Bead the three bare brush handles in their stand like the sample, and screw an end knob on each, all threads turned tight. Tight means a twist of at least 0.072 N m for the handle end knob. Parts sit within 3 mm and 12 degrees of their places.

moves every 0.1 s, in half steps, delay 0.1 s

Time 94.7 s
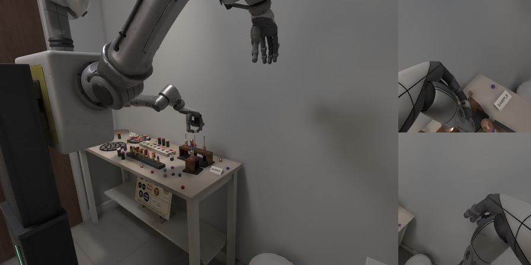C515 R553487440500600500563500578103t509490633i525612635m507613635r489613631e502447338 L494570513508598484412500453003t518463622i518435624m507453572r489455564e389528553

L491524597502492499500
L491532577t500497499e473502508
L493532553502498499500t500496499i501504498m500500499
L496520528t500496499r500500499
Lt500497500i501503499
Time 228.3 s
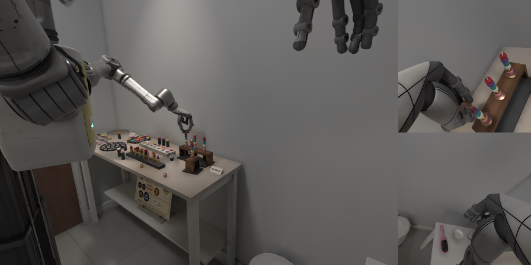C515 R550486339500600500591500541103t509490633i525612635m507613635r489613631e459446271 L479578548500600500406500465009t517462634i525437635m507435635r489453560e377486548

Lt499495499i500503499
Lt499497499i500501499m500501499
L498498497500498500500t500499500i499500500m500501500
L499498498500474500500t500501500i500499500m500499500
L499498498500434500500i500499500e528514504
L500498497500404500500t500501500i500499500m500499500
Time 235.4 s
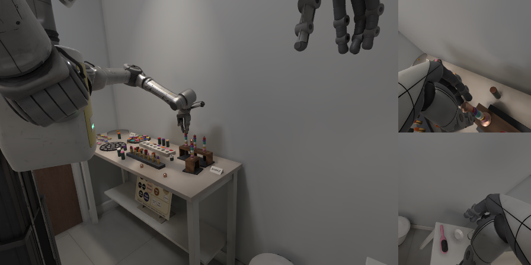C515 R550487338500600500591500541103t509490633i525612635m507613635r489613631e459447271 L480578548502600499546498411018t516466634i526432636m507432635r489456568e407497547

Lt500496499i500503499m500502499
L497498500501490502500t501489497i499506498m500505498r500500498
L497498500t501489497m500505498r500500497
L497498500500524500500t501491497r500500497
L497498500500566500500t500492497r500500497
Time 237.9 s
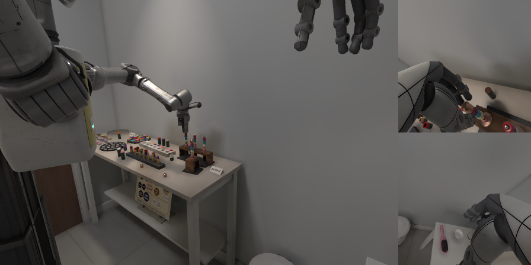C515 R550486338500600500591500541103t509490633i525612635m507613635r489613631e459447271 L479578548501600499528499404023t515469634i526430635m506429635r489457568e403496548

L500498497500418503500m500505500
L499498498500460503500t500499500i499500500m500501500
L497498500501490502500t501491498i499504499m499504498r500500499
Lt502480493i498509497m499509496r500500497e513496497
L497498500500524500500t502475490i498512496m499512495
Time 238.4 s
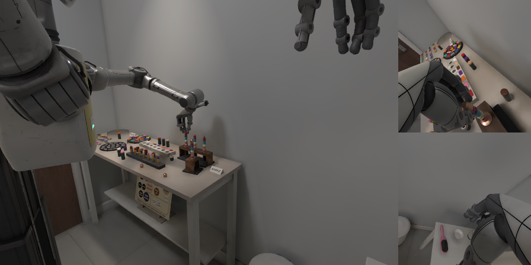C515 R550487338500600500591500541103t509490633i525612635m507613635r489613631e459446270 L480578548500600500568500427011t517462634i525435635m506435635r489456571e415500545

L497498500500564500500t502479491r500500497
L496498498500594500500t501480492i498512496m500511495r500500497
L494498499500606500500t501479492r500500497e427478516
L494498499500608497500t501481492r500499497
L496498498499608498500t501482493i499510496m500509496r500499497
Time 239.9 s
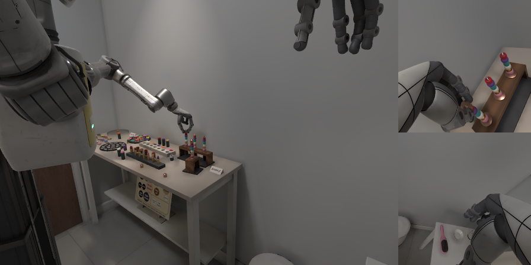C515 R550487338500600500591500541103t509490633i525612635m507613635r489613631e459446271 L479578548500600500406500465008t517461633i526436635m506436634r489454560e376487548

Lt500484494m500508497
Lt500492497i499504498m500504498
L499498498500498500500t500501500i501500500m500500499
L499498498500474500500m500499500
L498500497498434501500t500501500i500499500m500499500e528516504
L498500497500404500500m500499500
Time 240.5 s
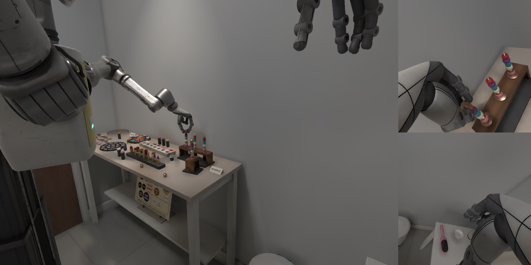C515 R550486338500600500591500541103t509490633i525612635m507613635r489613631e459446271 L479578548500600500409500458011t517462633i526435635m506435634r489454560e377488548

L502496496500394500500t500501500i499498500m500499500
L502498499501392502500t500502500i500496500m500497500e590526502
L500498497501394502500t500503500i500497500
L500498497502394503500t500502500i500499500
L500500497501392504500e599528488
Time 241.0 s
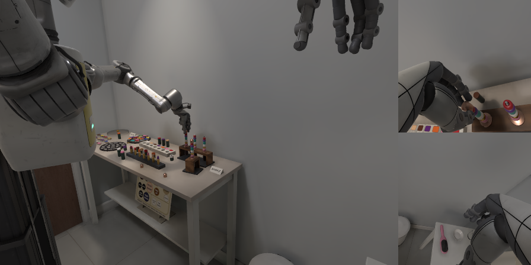C515 R550487338500600500591500541103t509490633i525612635m507613635r489613631e459446271 L479578548502600499479499402017t516465633i526431635m506431635r489454560e394494549

L500498500500392503500t500499501i500501501m500502501r500503511
L499498498500392503500t500498501i500502501m500504501e587522482
L499498498501418504500i500503501
L500498497501460504500t500497499i500502499m500502499
Lt501488496i499507498m500506497r500500498
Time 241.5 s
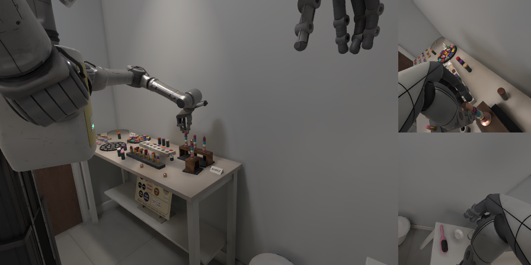C515 R550487338500600500591500541103t509490633i525612635m507613635r489613631e459447271 L480578548501600500565499424015t516464634i525433636m506434636r489457571e414500545

L496498498500500500500t502482494i499509497m500509496r500500497
L496498501500524500500t501485495i499508498r500500497
L497498500500566500500t501485495i499508498r500500497
L497498500502596499500t501485495m500508497r500500497e439482516
L494498499500606497500t501484494i498508497m500509496r500500497
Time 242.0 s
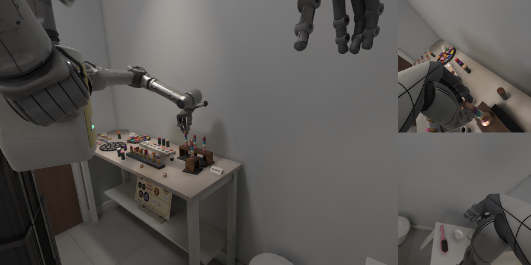C515 R550487338500600500591500541103t509490633i525612635m507613635r489613631e459447270 L480578548500600500551500414009t517461633i526436635m507436635r489457568e411499546

L494496499499606498500t501484494r500499497
L494498499499608498500t501487495i498506497m499507497r500499497e413476508
L497498500500608497500t500489497i499505498m499506498r500499497
L497498500500608497500t500490497r500499497
L494498499499608498500t500488496i499507498m500507497
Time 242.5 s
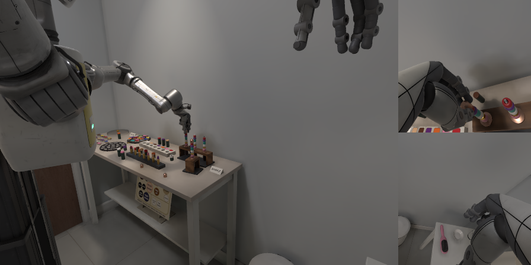C515 R550486338500600500591500541103t509490633i525612635m507613635r489613631e459447270 L480578548499600500458500409009t517460633i525436635m506436635r489456563e389493549

L496496501499608498500t500488496i499506498r500499499e438466495
L496496501499584496500t500494498i499503499m500503498
L498496501499540496500t500499500i500499500m500500501r500501501
L500496500499486498500t500501500m500499500r500501501
L500498500497436500500i500499500m500499500
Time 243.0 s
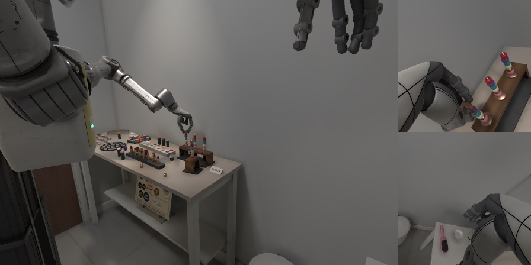C515 R550486338500600500591500541103t509490633i525612635m507613635r489613631e459447270 L479578548500600500407500464010t517461633i525435635m506435635r489455561e376487548

L499498498499404498500t500501500i500499500e549524505
L500498497500392500500t500501500m500499500
L500496497501392502500t500503500i500496500m500496500
L500498497501392502500t499503500i500497500
L500498497501392502500i500498500m500498500e601526491
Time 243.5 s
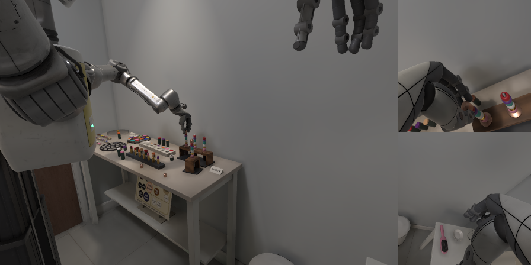C515 R550487338500600500591500541103t509490633i525612635m507613635r489613631e459447271 L479578548501600499460499408015t516464634i526433635m506433635r489455562e389493549

L500498497501392502500m500499500
L500498497501392504500t500498500i500502500m501504500r500501510
L499498498501392504500t500497500i500504500m501505500e588520480
L499498498500416503500m500505500
L499496498500460503500t500501500i500499500m500501500
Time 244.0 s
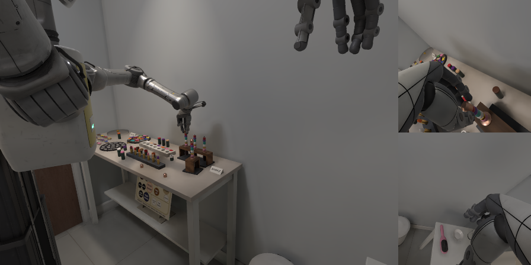C515 R550487338500600500591500541103t509490633i525612635m507613635r489613631e459447271 L480578548501600499554499416016t516465634i526433635m507433635r489457569e411499546

L497498500t500492498i499503499m500504498r500500499
Lt502482494i498508498m499508496r500500497
L497498500500524500500t501485495i499507498m499507497
L497498500502564499500t501486496m499508497r500500497
L496498498502594499500t501486495i499508497m500508496r500500497
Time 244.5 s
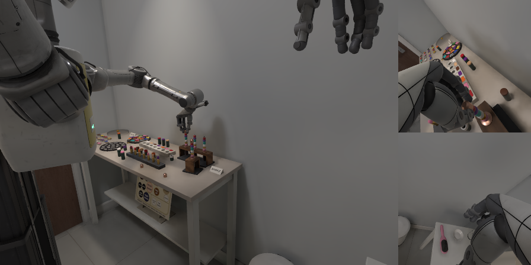C515 R550486338500600500591500541103t509490633i525612635m507613635r489613631e459447270 L480578548500600499564499423010t517461633i525435635m506436635r489456569e414500545

L496498498500606500500t501484494i499509497m500508496r500500497e425480517
L494498499499608498500t501483494m500508496r500500497
L494498499499608498500t501481493i498511497m500510496r500499497e412472510
L494498499500608497500t501483494i498510497r500499497
L497498500500608497500t500484494i498509497m500509496r500499497
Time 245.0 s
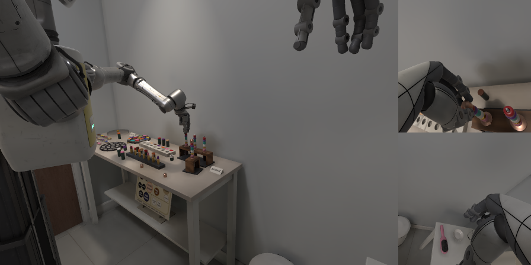C515 R550486338500600500591500541103t509490633i525612635m507613635r489613631e459447270 L479578547499600500477499403008t517460633i526435635m506436634r489456564e394494549

L496498501499608498500t500486495i498508497m500507497
L496498501499608498500t500488496i498507498m500506498r500499498e438468495
L496496501499584496500t499490497i499506498m500505498
L498496501499542496500t499491497r500498499
Lt499491497i499505498m500505498
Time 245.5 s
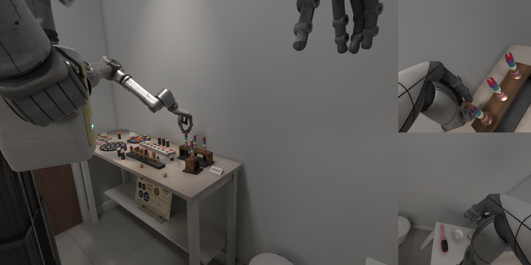C515 R550486338500600500591500541103t509490633i525612635m507613635r489613631e459447270 L479578548500600501408500460009t517461633i526435635m506436635r489454561e377487548

Lt499494498i499504498m500504498
Lt499496499i499502499m500502499
Lt499498500i500501500m500501500
Lt500499500m500501500
L499498498498476501500t500500499i500501500m500499500
L499498498498434501500i500499500
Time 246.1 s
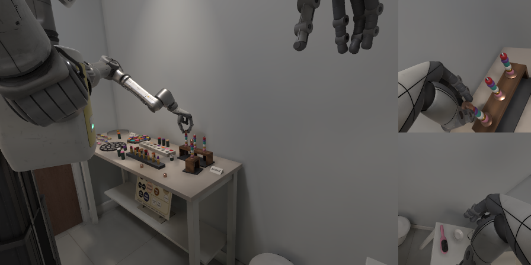C515 R550486338500600500591500541103t509490633i525612635m507613635r489613631e459447270 L479578548501600500407501465011t516462634i526435635m506436635r489453560e376487548

L499500498500404500500t500501500m500499500
L500500497500394500500i500498500m500499500e574530504
L500498497501392502500t499503500i500496500m500496500
L500498497501392502500i500497500
L500498497502392503500i500499500e604526491
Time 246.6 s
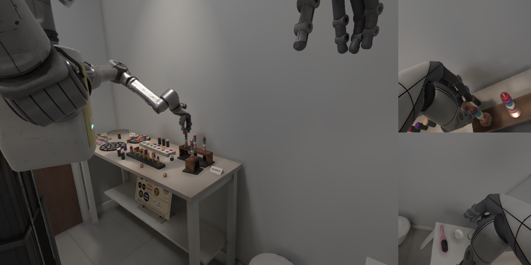C515 R550486338500600500591500541103t509490633i525612635m507613635r489613631e459447270 L479578548501600499460499408015t516464634i526432635m506433635r489453560e389493549

L500498497502394503500
L499498498501392504500t500498501i499503500m500504500r500504511e593520484
L499500498500392503500i499504500m500505500
L500498497500416503500t500497501i500504500
Lt500496499i500502500m500502499
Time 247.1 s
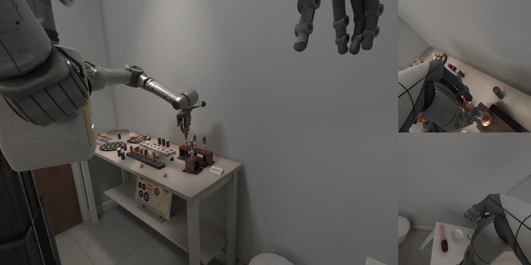C515 R550487338500600500591500541103t509490633i525612635m507613635r489613631e459447270 L480578548501600499555499416016t516465634i526433635m506434635r489457569e411499546

L497498500501490502500t501488496i499505498m500506497r500499498
Lt501486495i499506498m500507497r500500497
L497498500501524502500t500491497i499505498m500505498r500500497
L497498500500566500500t500491497m500506498r500500497
L497498500500596500500t500489496i499506498r500500497e438480517
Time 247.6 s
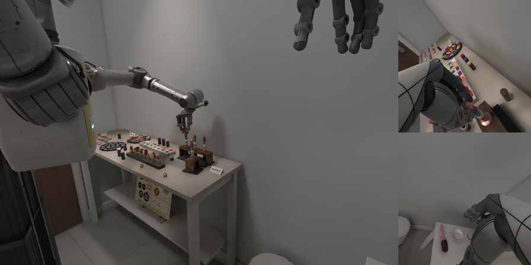C515 R550486338500600500591500541103t509490633i525612635m507613635r489613631e459447270 L480578548500600500564500423010t517462633i526436635m507436635r489457568e414500545

L494498499500606500500t501487496i499507498m500507497r500500497
L494498499500608497500t501485495m500508497r500499497e417472513
L494498499500608497500t501485495r500499497
L496498498499608498500t501485495i498507498r500499497
L497498500499608498500t500487496r500499497
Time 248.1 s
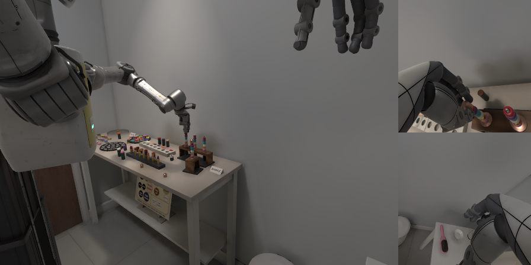C515 R550486338500600500591500541103t509490633i525612635m507613635r489613631e459447270 L479578548499600500476500403009t517461633i526436635m507436635r489456564e394494549

L496498501498608497500t500488496i499506498m499507497
L494498502498608497500t500489497m499506497r500499499e440468493
L496496501499584496500t500494498i500503499m500503498
L498496501499540496500t500499500i499500500m501500500r500501501
L500496500499486498500t500500499i499499500m501499500r500501501
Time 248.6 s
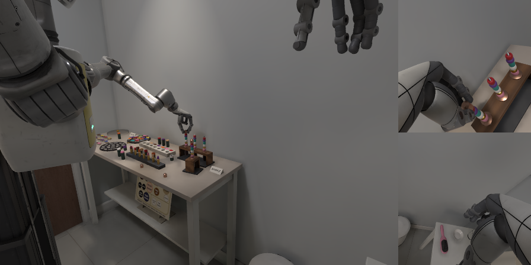C515 R550486338500600500591500541103t509490633i525612635m507613635r489613631e459447270 L479578548500600500408500460010t516462634i526436635m507436635r489454561e377488548

L499496498498434501500t500500499i499499500m500499500
L499498496500404500500t500500499i500499500m500499500
L500498497502394499500t500501500i500499500m500499500e572528505
L500498497500392500500t499504500i500495500m500496500
L500498497501392502500i500496500
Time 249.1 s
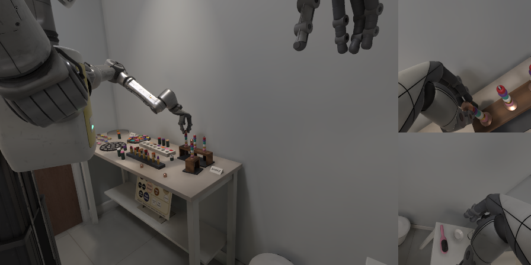C515 R550486338500600500591500541103t509490633i525612635m507613635r489613631e459447270 L479578548501600499443500418014t516464633i525434635m507434635r489455562e384492549

L500500497501392502500i500498500e603528490
L502498499501392502500i500499500r500501504
L499496498501392504500t500498501i501503500m500504500r500501510
L499498498501392504500t500497501i501504500
L499498498500416503500i500504500m500505500e565516483
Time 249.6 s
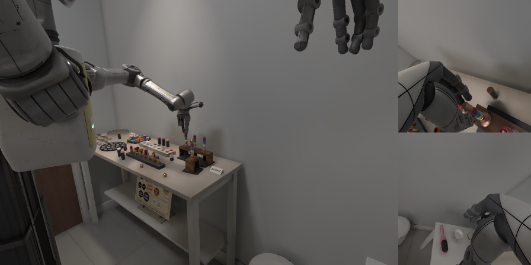C515 R550487338500600500591500541103t509490633i525612635m507613635r489613631e459447270 L480578548501600499537499407021t516468634i525431635m507431635r489457566e407499547

L498498497500460503500t499500500i499500500m499500500
L496496498501490502500t501492498i499503499m499504498r500500499
L497498500t502482494i499508497m499509496r500500497
L497500500500524500500t503475490i498513496m499513495
L497500500500566500500t502476490i498513496m500512495r500500497
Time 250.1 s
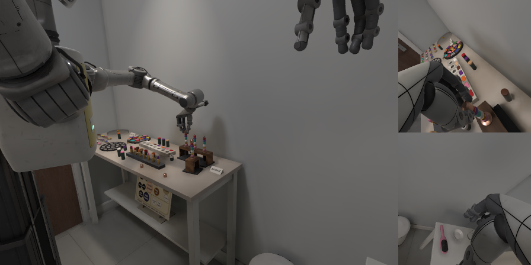C515 R550486338500600500591500541103t509490633i525612635m507613635r489613631e459447270 L480578547500600500569500427011t517462633i525435635m506436634r489456570e415500545

L496498501500596500500t502477491r500500497
L496498498500606500500t501479492r500500497e425480517
L496498498500608497500t501481493i498511496m499510496r500500497
L494498499500606497500t501484494i498508497m499508496r500499497e412474510
L496498501499608498500t500487496i499506498m500506498r500499497
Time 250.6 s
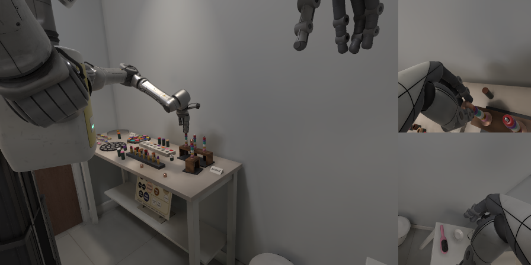C515 R550486338500600500591500541103t509490633i525612635m507613635r489613631e459447270 L480578547499600500496500400008t517461633i526436635m507437634r489456565e399497548

L497498500499608498500t500490497i499505498m500505498r500499497
L497498500498608497500t500491497
L496498501498608497500t500492497i499504498m500504498r500499498e442468494
L497496502499584496500t500492498i499504499
L498496501499542496500t500489496i499505498m500505498r500498499
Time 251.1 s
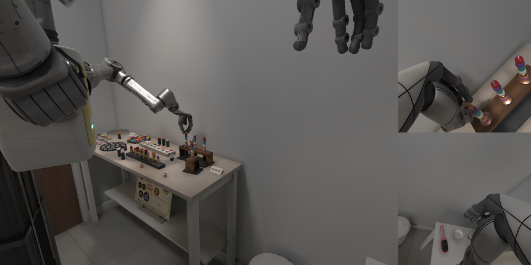C515 R550486338500600500591500541103t509490633i525612635m507613635r489613631e459447270 L479578547499600500414499448009t517462633i525436635m506437634r489455561e378489548

Lt501485495i499508498m500507497
Lt500485495
Lt500485495
Lt500492498i499504499m500504499
Lt500501500i499500500m499500500
L497498500500476500500i500499500
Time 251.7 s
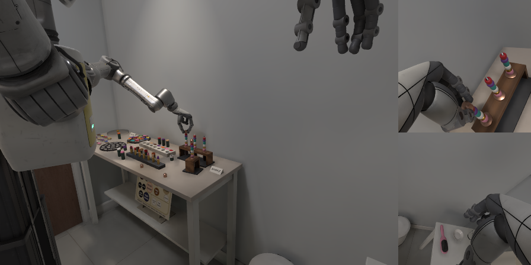C515 R550487338500600500591500541103t509490633i525612635m507613635r489613631e459447270 L479578548500600500406500465009t517462633i526436635m507437635r489453560e376487548

L499498498500434500500m500499500
L500498497500404500500t500500499i500499499
L500498497500394500500t500501500i500498500m501498500e574528504
L500498497501392502500t500503500i500496500m500497500
L500498497501392502500i500497500m500497499
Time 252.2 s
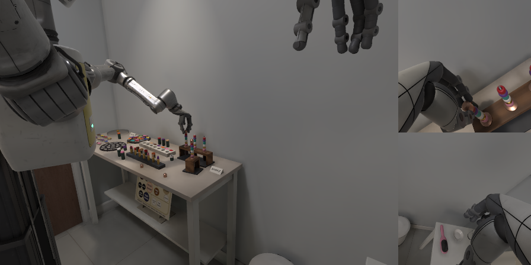C515 R550486338500600500591500541103t509490633i525612635m507613635r489613631e459447270 L479578548501600499443500418014t516464633i526434635m507435635r489453560e384492549

L500498497501392502500i500499500e603530490
L500498497500392503500i500499500m500498500r500502504
L502498499501392504500t500498501i500502501m500503501r500504511
L500498500501392504500i500504500m500503501e590522479
L499498498501418504500t500497500i500505500m500504500
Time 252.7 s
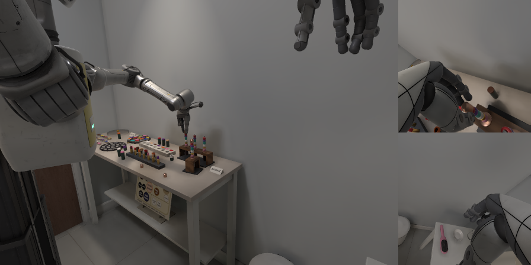C515 R550487338500600500591500541103t509490633i525612635m507613635r489613631e459447270 L480578548502600499537499407019t516467634i526431635m507432635r489455565e407499547

L498496497500460503500t500496499
Lt501488496i499506498m500506497r500499498
Lt502481494i498509497m500509496r500500497
L497498500502524499500t502481494m500510496r500500497
L500498500502566499500t501482494r500500497
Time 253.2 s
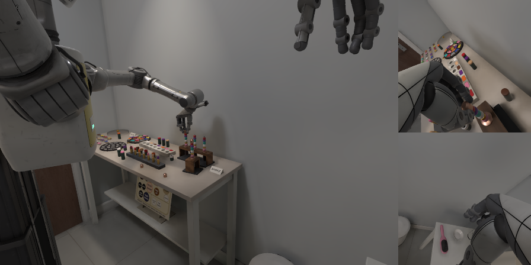C515 R550487338500600500591500541103t509490633i525612635m507613635r489613631e459447270 L479578548500600499569499427010t517462633i526437635m507436635r489456569e414501545

L497498500500596500500t501484494i498509497r500500497
L494498499500606500500t501487495i499508497m499507497r500500497e427474516
L494498499499608498500t500489497i499506498m499506498r500499497
L496498498499608498500t500491497i499505498m499505498r500499497
L494498499500608497500t500491498r500499497
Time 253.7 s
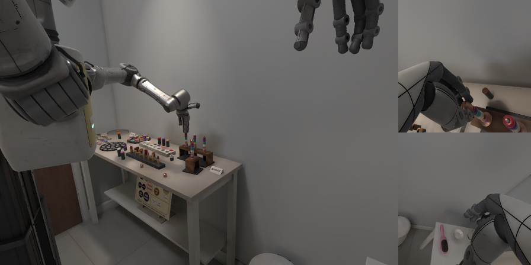C515 R550486338500600500591500541103t509490633i525612635m507613635r489613631e459447270 L480578548499600499496499400009t517461633i526437635m506436635r489456565e399496548

L496498501500608497500t500492498i499504499r500499497e414472500
L496498501499608498500t500493498
L496498501499608498500t499493498i499503499m501504498r500499499
L496498501499584496500t500497499i500502499m500502499
L497496502499540496500t500499500i500500499m499500500r500501501
